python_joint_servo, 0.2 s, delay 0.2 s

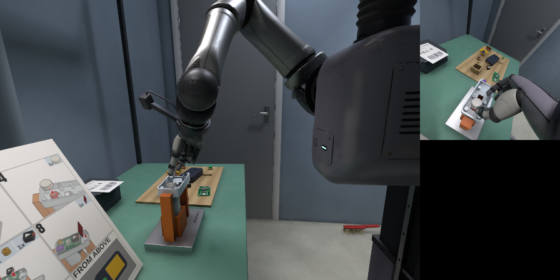R joints 141 10 46 125 105 74 14, 407 -58 172, 42 11 -90, -7 -99 -15, 19, tips 13 18 104, 13 61 105, 6 37 62, -9 34 55. Torso joints 808. Base. Camera 260 361 329, 15 -97 -21, -99 -15 -4
arm.servo_j([2.469, 0.176, 0.809, 2.182, 1.828, 1.289, 0.248])
arm.gripper.move(0.019)
arm.move_thumb(0.013, 0.018, 0.104)
arm.move_index(0.013, 0.061, 0.105)
arm.move_middle(0.006, 0.037, 0.062)
arm.move_ring(-0.009, 0.034, 0.055)
torso.move(0.808)
base.move(0.000, 0.000, 0.000)

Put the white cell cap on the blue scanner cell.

arm.servo_j([2.412, 0.328, 0.816, 2.065, 1.994, 1.294, 0.109])
